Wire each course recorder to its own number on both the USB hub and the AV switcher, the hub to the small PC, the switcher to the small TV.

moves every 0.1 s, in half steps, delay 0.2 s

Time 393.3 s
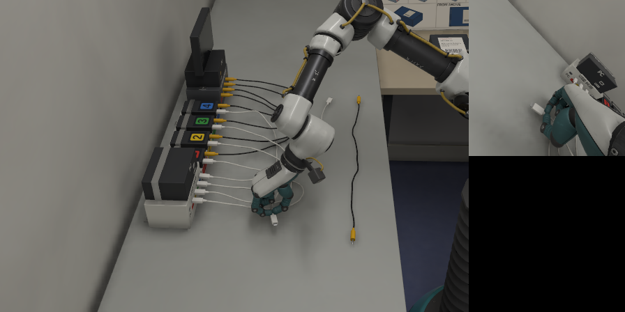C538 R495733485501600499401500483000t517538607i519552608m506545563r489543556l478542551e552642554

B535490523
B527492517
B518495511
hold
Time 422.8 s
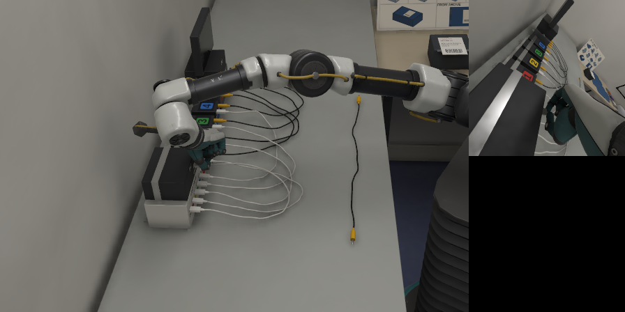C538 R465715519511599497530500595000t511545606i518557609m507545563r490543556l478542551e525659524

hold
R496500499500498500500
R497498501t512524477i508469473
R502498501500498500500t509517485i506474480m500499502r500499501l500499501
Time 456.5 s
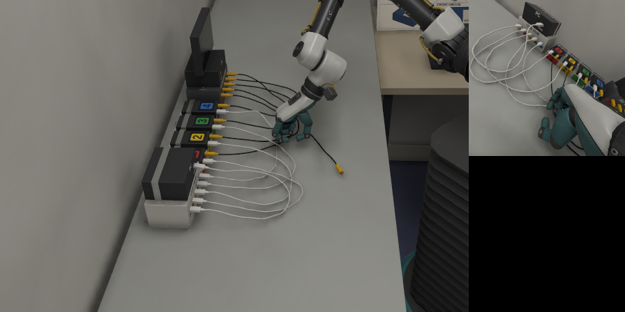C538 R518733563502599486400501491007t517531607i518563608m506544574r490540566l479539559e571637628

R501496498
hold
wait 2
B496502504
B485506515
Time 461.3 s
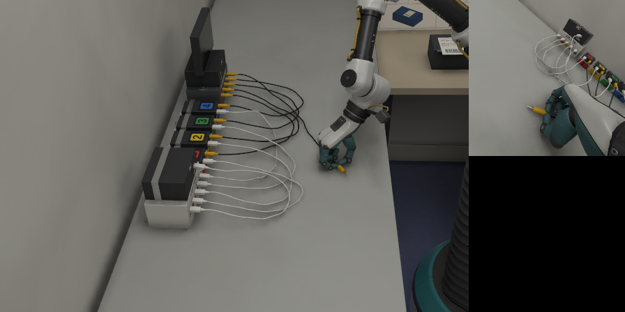C538 R545741542504599487404500473000t518538605i520553607m506544570r490540563l479539557e584631602

Rt500504499m500500497r500500497l500500498
hold
R503494499t501508496i501492495m500500497r500501498l500501498
R503490499t502513493i502488492m500501498
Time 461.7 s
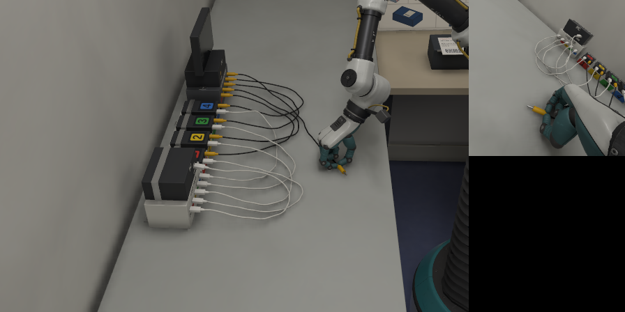C538 R545740542504599487404500473000t517537606i520553608m506544566r491540559l479540554e584631602

R498478508500508500500t502514492i502487491m500501498
R492466525502518501500i503487492r499501499l500501499
R483458547501532503500t502514492m500500499
R476458568501548503500r499501499l500501499
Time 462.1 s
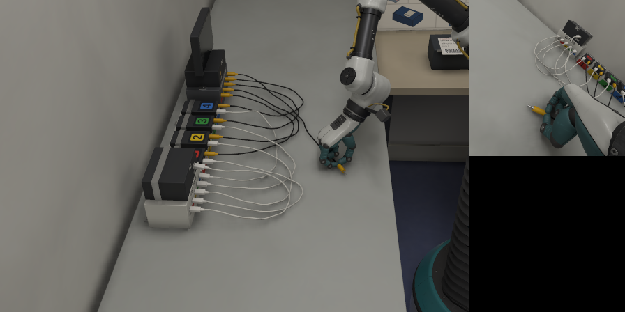C538 R544737544503599487402500479000t517538606i520552607m506545564r490541557l478541552e585632608

R470460581502560501500t503516490i503486490r500501499
R466464586504564501500t503519488i504483488r500502499
R464468585506562500500t504522485i505481485
R464470587506564500500t504524483i505479483
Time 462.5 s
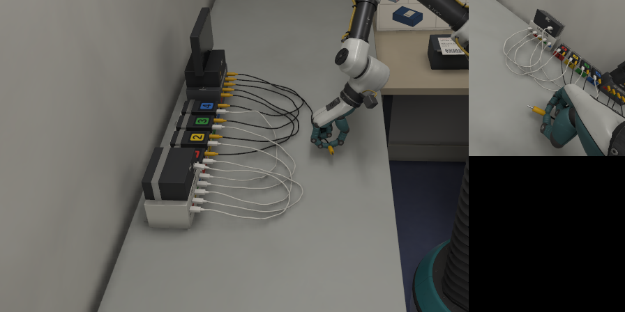C538 R539730557498599487400499510000t517538606i519551607m506545563r490542556l478542551e586642626

R462470586506564500500t504522485i505481485
R462470586506564502500t503519488i504483488m500500501r500500501l501499501
R462472586506564502500t503516490i503485490m500500502r500499502
R463472589506564500500t503514492i503487492m500500503r500499503l501499502
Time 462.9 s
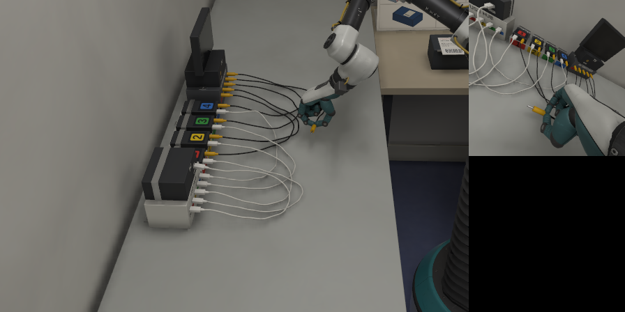C538 R531725574494600492413499550000t517538606i519552608m506545563r490543556l478542551e587649633

R463474589504564499500t502511494i502490494l500499502
R461474588504564499500t502508496i502493496m500499503r500499502l500499502
R462476586504564499500t501505498i501495498m500499503r500499502l500499502
R462476586505564497500i499495497m500499503r500499503l501499502
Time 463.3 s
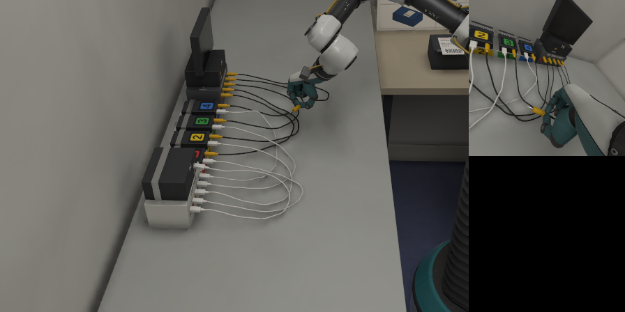C538 R523721591492600497443498582000t517538607i519552608m506544566r490542559l478541554e586651633

R464478585505562497500i497496497m500500502
R462478584505562497500t502506497i500495496
R467482577503556499500i501494496
R473488565503548499500t502507496r500500499l500501500
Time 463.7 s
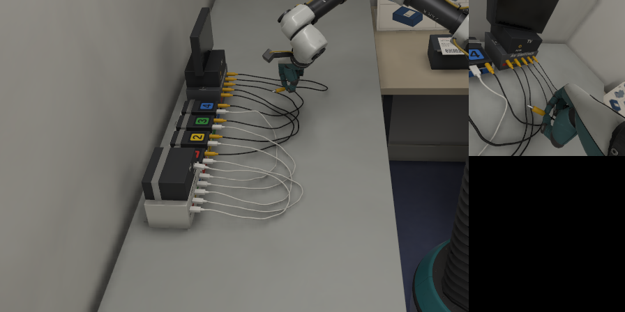C538 R516717609495600503483496598000t516538607i519552609m506543569r490541562l479539556e583649628

R483492545502532501500t502508496i502493496m500500499l500501499
R493494521502516501500i502492495r500501499
Rt502509495m500501498r500501499
hold
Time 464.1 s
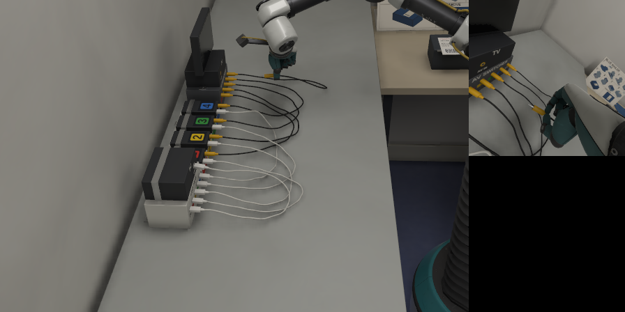C538 R510715621497600506512495599000t517538607i522552608m506543569r490541561l479540555e580649623

Rt502510494i497492494r500500499l500500499
hold
Rt503511494i498491494m500500499r500500498l500500499
R504498501t503512493i501489493m500500498l500501499
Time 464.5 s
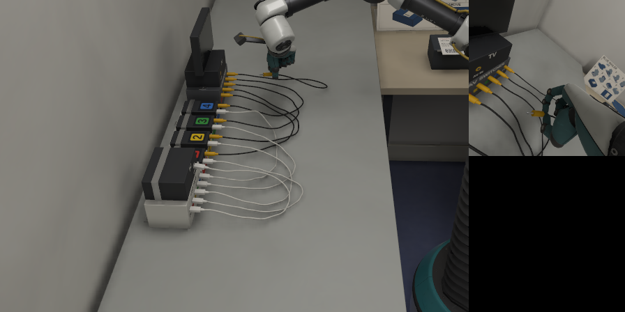C538 R510715621497600506513495599000t516538607i522552608m506544567r490541560l478540554e580649622

R506498502
Rt502513492i503488491r500501499l500501499
hold
Rt502514491i503487490m500500499r499501499l501500499
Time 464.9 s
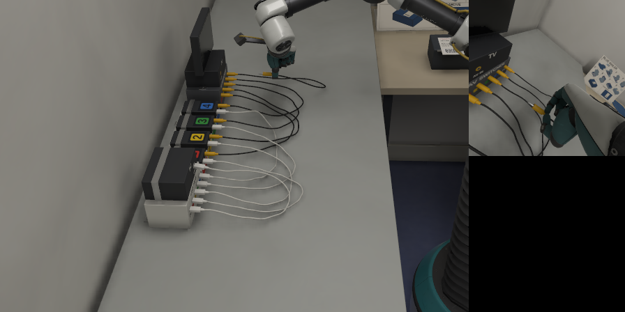C538 R510716621497600506512495599000t517538607i519552609m506544566r490542558l478541553e580649623

hold
Rt502516491i503486490m500500498r500500498l500500499 B501499500
B506492500
B516481501
Rt503516490i503485489m500501499r500501499l500500499 B526469501
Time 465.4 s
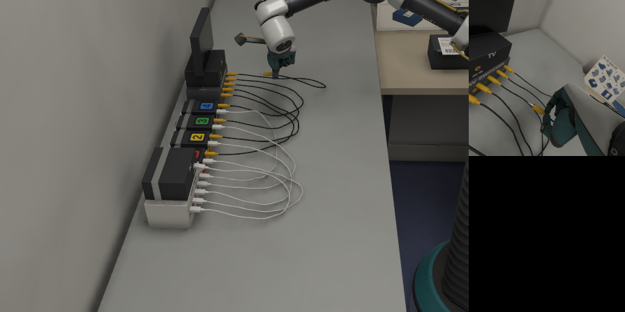C538 R510715621497600506512495599000t517538607i519552609m506544564r490542557l478541552e579649623

B531463501
B530464501
B523473501
R512486495500500500500 B511487500
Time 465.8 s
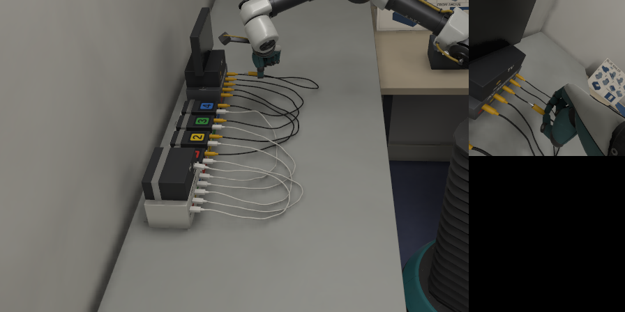C538 R493716623497600506512495599000t517538607i519552609m506545563r490543556l478541551e561650625

hold
hold
hold
hold
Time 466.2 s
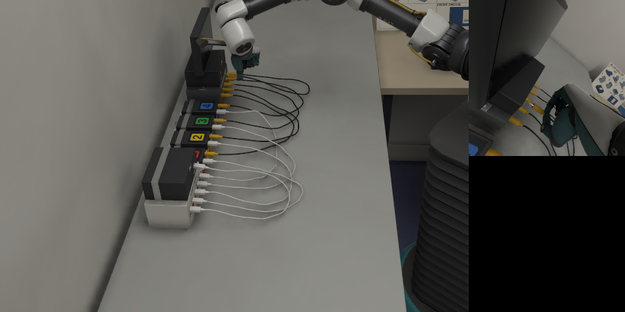C538 R487715623497600506512495599000t517538607i519552609m506545563r490543556l478541551e557649626

hold
hold
hold
R508492501
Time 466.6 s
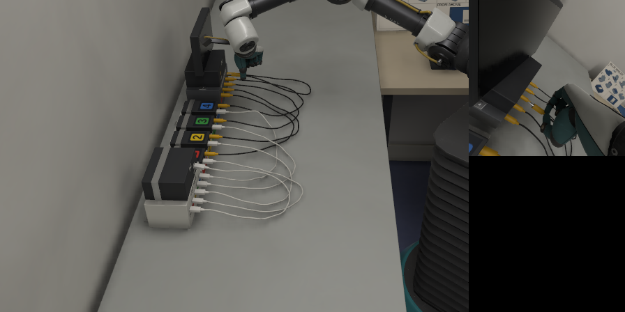C538 R487716623498600506512495599000t517538607i519552609m506545563r490543556l478541551e557649625

hold
hold
hold
hold
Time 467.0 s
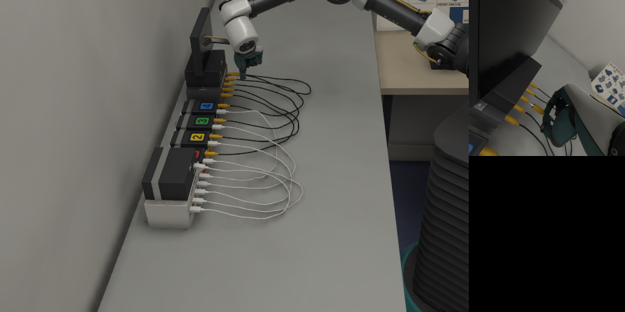C538 R487716623498600506512495599000t517538607i519552609m506545563r490543556l478541551e557649625

hold
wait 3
R496494505501496498500
R488492511499494497500
R486492510499494497500
